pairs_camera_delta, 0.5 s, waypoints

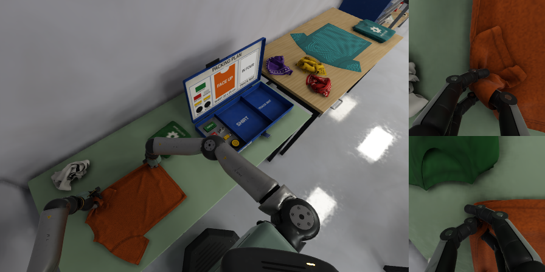R -312 155 1095, -28 38 88, 62 77 -14, 0, tips 0 2 142, 23 -12 140, 0 18 150, -23 -6 142. L -575 333 973, -5 20 98, 62 78 -13, 0, tips 0 0 141, 23 12 140, 0 -12 151, -23 12 140. Base. Camera 1053, 3 -52 -85

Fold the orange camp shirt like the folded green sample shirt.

R: position x=+0 y=+0 z=+0 rotation rx=+0.0 ry=+0.0 rz=+0.1 grip=+36 thumb thumb_x=+0 thumb_y=-29 thumb_z=+3 index index_x=+0 index_y=+39 index_z=+7 middle middle_x=+0 middle_y=+11 middle_z=-3 ring ring_x=+0 ring_y=+30 ring_z=+4 | L: position x=+0 y=+0 z=+0 rotation rx=+0.0 ry=-0.1 rz=+0.0 grip=+43 thumb thumb_x=+0 thumb_y=+34 thumb_z=+5 index index_x=+0 index_y=-35 index_z=+7 middle middle_x=+0 middle_y=-18 middle_z=-4 ring ring_x=+0 ring_y=-39 ring_z=+7 | base forward=+0 left=+0 turn_left=+0.0
